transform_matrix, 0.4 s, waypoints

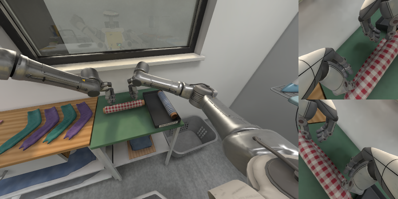R 713 -69 57, -22 -1 -98, 90 39 -20, 16, tips 16 35 134, 25 67 135, 6 67 135, -11 68 131. L 704 92 56, -21 -1 -98, -94 29 20, 16, tips 16 -35 134, 25 -67 135, 6 -67 135, -11 -68 131. Base. Camera 140 -23 510, 74 -20 -64, -26 -97 0
right matrix: -0.386 0.897 -0.215 0.713 0.920 0.392 -0.014 -0.069 0.072 -0.203 -0.976 0.057; gripper: 0.016; thumb: 0.016 0.035 0.134; index: 0.025 0.067 0.135; middle: 0.006 0.067 0.135; ring: -0.011 0.068 0.131
left matrix: -0.281 -0.935 -0.215 0.704 -0.957 0.291 -0.013 0.092 0.074 0.202 -0.977 0.056; gripper: 0.016; thumb: 0.016 -0.035 0.134; index: 0.025 -0.067 0.135; middle: 0.006 -0.067 0.135; ring: -0.011 -0.068 0.131
base: 0.000 0.000 0.000

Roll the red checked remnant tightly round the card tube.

right matrix: -0.390 0.896 -0.210 0.716 0.918 0.397 -0.011 -0.068 0.073 -0.197 -0.978 0.089; middle: 0.007 0.067 0.135; ring: -0.011 0.067 0.132
left matrix: -0.292 -0.934 -0.206 0.708 -0.954 0.300 -0.007 0.092 0.068 0.194 -0.979 0.090; gripper: 0.015; index: 0.025 -0.067 0.136; middle: 0.006 -0.068 0.135; ring: -0.011 -0.068 0.132
base: 0.000 0.001 0.000
